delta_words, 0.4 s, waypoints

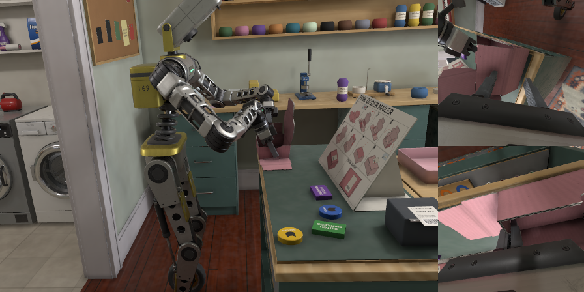R 202 482 1406, 42 91 -2, 4 0 100, 3. L 204 434 1601, -3 71 -71, 3 71 71, 57. Base. Camera 1375, -2 30 95, 100 5 0

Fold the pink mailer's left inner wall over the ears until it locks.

R right 0 tipaway 0 close 3 L left 1 down 1 near 5 tipaway 1 open 1
